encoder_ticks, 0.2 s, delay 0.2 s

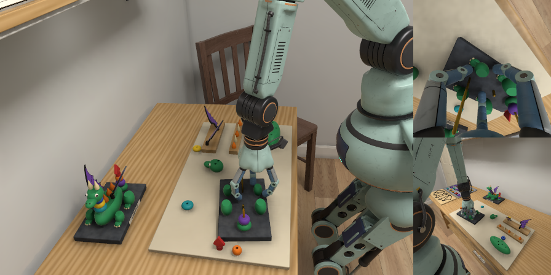R joints -34 34 125 -23 15 -47, 310 222 55, 3 -1 -100, -22 98 -2, 57, tips 0 -29 147, 26 15 147, -44 25 146. Torso joints 281. Base. Camera 243 934 684, 22 -81 -54, -98 -20 -8
1659,2432,3467,1791,2224,1516,57,0,-29,147,26,15,147,-44,25,146,281,0,0,2048

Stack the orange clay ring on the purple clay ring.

1656,2399,3472,1825,2251,1483,57,0,-29,147,27,15,146,-43,24,146,281,0,0,2048
